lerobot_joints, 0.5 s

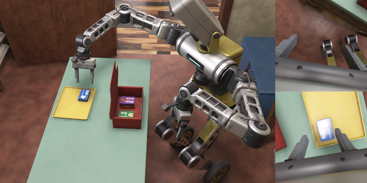R joints 112 62 -116 83 114 -65 -32, 533 -343 107, 27 31 -91, 72 -69 -2, 65. L joints 101 54 -86 132 -85 89 -126, 343 159 131, 16 -7 -99, -42 -91 0, 110. Torso joints 275. Base. Camera 949 770 1190, -39 -59 -71, -83 56 -1
{"right_j1.pos": 111.8, "right_j2.pos": 62.0, "right_j3.pos": -115.9, "right_j4.pos": 82.6, "right_j5.pos": 114.4, "right_j6.pos": -64.8, "right_j7.pos": -31.8, "right_grip.pos": 59, "left_j1.pos": 101.3, "left_j2.pos": 54.0, "left_j3.pos": -86.5, "left_j4.pos": 132.4, "left_j5.pos": -84.6, "left_j6.pos": 89.2, "left_j7.pos": -126.0, "left_grip.pos": 100, "t1.pos": 275.3, "forward.pos": 0.0, "left.pos": 0.0, "turn_left.pos": 0.0}

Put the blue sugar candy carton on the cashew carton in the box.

{"right_j1.pos": 108.7, "right_j2.pos": 60.5, "right_j3.pos": -115.0, "right_j4.pos": 79.7, "right_j5.pos": 115.4, "right_j6.pos": -62.5, "right_j7.pos": -36.6, "right_grip.pos": 59, "left_j1.pos": 101.3, "left_j2.pos": 54.0, "left_j3.pos": -86.5, "left_j4.pos": 132.4, "left_j5.pos": -84.6, "left_j6.pos": 89.2, "left_j7.pos": -126.0, "left_grip.pos": 100, "t1.pos": 275.3, "forward.pos": 0.0, "left.pos": 0.0, "turn_left.pos": 0.0}
